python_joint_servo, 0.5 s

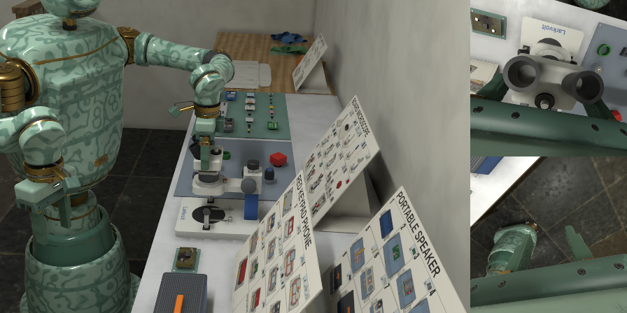R joints 90 80 -71 102 134 -124 66, 437 -464 238, 0 0 -100, 0 -100 0, 53. L joints 94 14 -80 88 126 -122 -41, 501 27 204, 0 0 -100, -41 91 0, 100. Torso joints 285. Base. Camera 1117 -1066 826, -39 81 -44, 89 45 3
right.servo_j([1.578, 1.395, -1.240, 1.786, 2.337, -2.168, 1.146])
right.gripper.move(0.053)
left.servo_j([1.637, 0.248, -1.394, 1.536, 2.197, -2.131, -0.711])
left.gripper.move(0.100)
torso.move(0.285)
base.move(0.000, 0.000, 0.000)

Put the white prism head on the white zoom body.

right.servo_j([1.577, 1.396, -1.240, 1.786, 2.337, -2.167, 1.145])
left.servo_j([1.620, 0.250, -1.395, 1.536, 2.177, -2.122, -0.718])
left.gripper.move(0.089)
